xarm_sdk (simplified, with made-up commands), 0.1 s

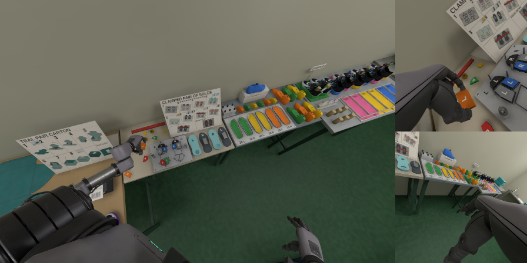R 296 -373 251, 0 0 -100, 100 0 0, 96, tips 15 -12 123, 26 105 124, 5 106 125, -16 106 122, -40 102 103. L 275 502 123, 0 0 -100, -86 -51 0, 27, tips 14 -15 124, 22 -70 126, 5 -43 68, -11 -41 61, -27 -38 55. Base. Head 32 64. Camera 213 33 949, 37 23 -90, 53 -85 0
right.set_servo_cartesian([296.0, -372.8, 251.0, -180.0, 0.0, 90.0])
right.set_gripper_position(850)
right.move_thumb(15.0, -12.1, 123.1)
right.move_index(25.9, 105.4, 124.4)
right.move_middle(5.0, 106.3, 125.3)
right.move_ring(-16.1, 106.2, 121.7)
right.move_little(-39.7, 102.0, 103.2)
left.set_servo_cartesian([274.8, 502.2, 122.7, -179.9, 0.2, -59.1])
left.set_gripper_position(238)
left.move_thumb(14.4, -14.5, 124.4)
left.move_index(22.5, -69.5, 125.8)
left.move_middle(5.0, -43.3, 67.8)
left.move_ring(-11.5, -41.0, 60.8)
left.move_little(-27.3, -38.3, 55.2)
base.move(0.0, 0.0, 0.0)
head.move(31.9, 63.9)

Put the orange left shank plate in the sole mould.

right.set_servo_cartesian([296.1, -372.8, 251.0, -180.0, 0.0, 90.0])
left.set_servo_cartesian([283.6, 465.1, 123.7, -180.3, -0.4, -80.6])
left.set_gripper_position(108)
left.move_thumb(15.0, -20.6, 123.4)
left.move_index(21.5, -63.7, 124.7)
left.move_middle(5.0, -43.3, 67.7)
left.move_ring(-11.4, -41.0, 60.7)
left.move_little(-27.1, -38.4, 55.2)
base.move(-0.1, 0.1, 0.0)
